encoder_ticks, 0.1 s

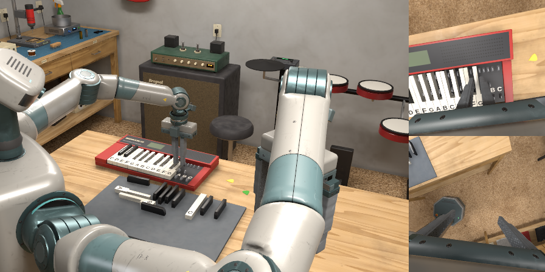R joints 165 72 -128 110 -58 115 -142, 388 -480 1272, 0 0 -100, 0 -100 0, 128. L joints 96 36 -112 64 -77 75 52, 750 349 915, 0 0 -100, 44 -90 0, 18. Torso joints 709. Base. Camera -162 -900 1776, 57 69 -44, 78 -63 2
3924,2864,594,3295,1384,3361,428,128,3142,2453,775,2777,1169,2906,2639,18,709,0,0,2048

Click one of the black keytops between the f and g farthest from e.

3924,2865,594,3296,1384,3361,429,128,3169,2474,776,2817,1170,2924,2599,22,709,0,0,2048
